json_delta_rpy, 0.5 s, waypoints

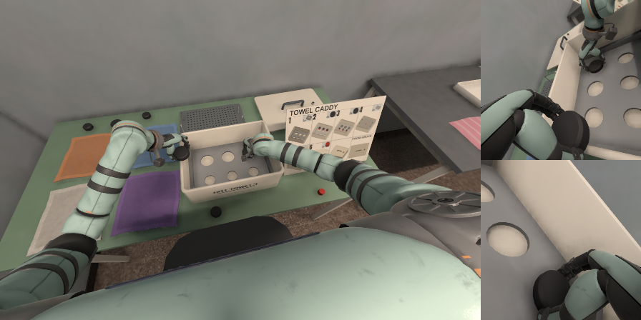R 500 -155 815, 0 0 -100, 99 14 0, 54, tips 13 9 104, 18 76 107, 3 74 106. L 451 120 972, 0 0 -100, -71 71 1, 52, tips 13 -9 104, 18 -75 107, 4 -74 106. Base. Camera 71 -15 1491, 50 -12 -86, -22 -97 0

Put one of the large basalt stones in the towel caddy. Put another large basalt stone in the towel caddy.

{"right": {"position": {"x": -0.3, "y": -0.5, "z": 1.1}, "grip": 0.85, "thumb": {"thumb_x": -0.1, "thumb_y": -12.5, "thumb_z": 0.0}, "index": {"index_x": 0.1, "index_y": 8.3, "index_z": -1.0}, "middle": {"middle_x": 0.0, "middle_y": 7.7, "middle_z": 0.1}}, "left": {"position": {"x": -0.2, "y": -0.1, "z": 0.6}, "grip": 0.47, "thumb": {"thumb_x": 0.0, "thumb_y": -12.8, "thumb_z": -1.1}, "index": {"index_x": -0.1, "index_y": 1.5, "index_z": 0.1}, "middle": {"middle_x": 0.0, "middle_y": 10.7, "middle_z": -1.1}}, "base": {"forward": 0.2, "left": 0.0, "turn_left": 0.0}}
